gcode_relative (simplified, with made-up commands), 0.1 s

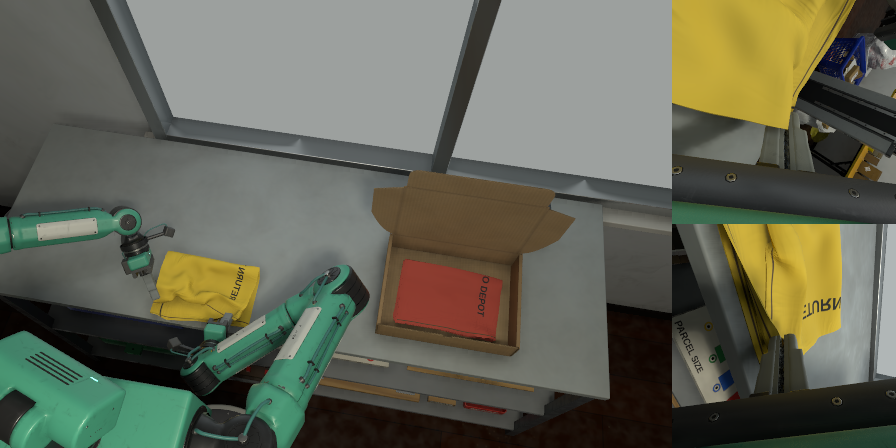R 412 -67 29, 82 1 -58, 58 1 82, 2. L 443 133 41, -63 -38 -67, -58 -34 74, 2. Base. Camera 9 -415 1457, 45 7 -89, 16 -99 0

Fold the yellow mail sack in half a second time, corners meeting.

T1 G91 G1 X1.0 Y-2.4 Z1.2 A0.0 B0.0 C0.0 S4.1
T2 G91 G1 X-0.9 Y0.5 Z0.1 A0.0 B0.0 C0.0 S0.2
